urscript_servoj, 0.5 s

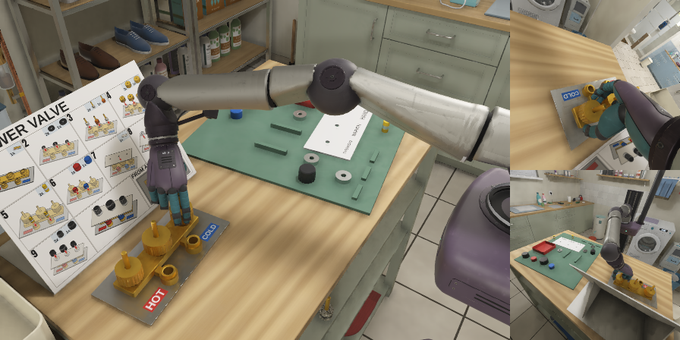R joints -6 85 48 22 -15 97 -116, 633 237 919, 0 0 -100, -74 67 1, 55, tips 15 12 124, 24 82 125, 7 82 125, -10 41 65, -21 39 59. Torso joints 742. Base. Camera 115 682 1577, 45 -62 -64, -81 -59 0
servoj([-0.1083, 1.4866, 0.8381, 0.3814, -0.2659, 1.6884, -2.0315])
rq_move(108)
set_thumb([0.015, 0.012, 0.124])
set_index([0.024, 0.082, 0.125])
set_middle([0.007, 0.082, 0.125])
set_ring([-0.010, 0.041, 0.065])
set_little([-0.021, 0.039, 0.059])
set_torso([0.742])
set_base([0.000, 0.000, 0.0000])

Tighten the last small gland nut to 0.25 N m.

servoj([-0.1122, 1.4913, 0.8371, 0.3732, -0.2671, 1.6933, -2.0319])
rq_move(134)
set_thumb([0.015, 0.017, 0.124])
set_index([0.024, 0.077, 0.125])
set_middle([0.007, 0.077, 0.125])
set_ring([-0.010, 0.041, 0.066])
set_base([0.000, 0.000, 0.0005])
